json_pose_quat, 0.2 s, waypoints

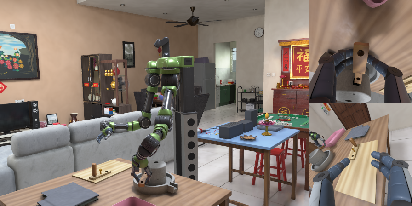R 563 6 988, 44 81 -37, 74 -57 -36, 50, tips 0 -34 146, 12 33 147, -12 33 147. L 429 688 909, -14 -16 -98, 85 -52 -3, 26, tips 0 21 145, 12 -22 146, -12 -21 146. Base. Camera 776 2094 1502, -29 -95 -12, -96 29 -3
{"right": {"position": [0.563, 0.006, 0.988], "rotation": [0.375, -0.782, -0.275, -0.416], "gripper": 0.050, "thumb": [0.000, -0.034, 0.146], "index": [0.012, 0.033, 0.147], "middle": [-0.012, 0.033, 0.147]}, "left": {"position": [0.429, 0.688, 0.909], "rotation": [0.039, 0.867, 0.487, -0.100], "gripper": 0.026, "thumb": [0.000, 0.021, 0.145], "index": [0.012, -0.022, 0.146], "middle": [-0.012, -0.021, 0.146]}, "base": [0.000, 0.000, 0.000]}

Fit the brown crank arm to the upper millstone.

{"right": {"position": [0.563, 0.005, 0.988], "rotation": [0.375, -0.781, -0.274, -0.417]}, "left": {"position": [0.426, 0.683, 0.909], "rotation": [0.032, 0.871, 0.480, -0.103], "gripper": 0.011, "thumb": [0.000, -0.002, 0.136], "index": [0.012, -0.001, 0.138], "middle": [-0.012, -0.001, 0.138]}}
